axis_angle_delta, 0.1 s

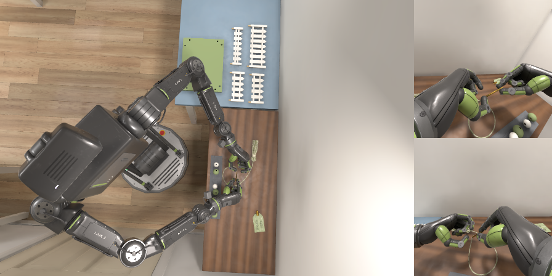R 475 281 132, -28 70 -65, 84 51 19, 0, tips 15 38 124, 16 54 126, 7 44 68, -10 41 60, -22 40 54. L 460 320 101, 52 -69 -49, -84 -52 -16, 8, tips 17 -31 106, 18 -64 108, 7 -44 74, -10 -41 66, -21 -39 60. Base. Camera 326 243 1263, -7 8 -99, 73 69 0

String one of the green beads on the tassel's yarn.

right position: 0.0 0.0 0.0; gripper: 0.0; thumb: 0.1 0.4 -0.2; index: 0.1 -0.5 -0.2; middle: 0.0 0.0 0.0; ring: 0.0 0.0 0.1; little: 0.1 0.1 0.1
left position: 0.6 -0.9 -0.6; rotation: -0.92 -0.06 0.40 3.9; gripper: 0.6; thumb: 0.0 -0.2 0.0; index: 0.0 0.1 -0.1; middle: 0.0 0.0 0.0; ring: 0.0 0.0 0.0; little: 0.0 0.0 0.0
base: 0.0 0.0 0.0
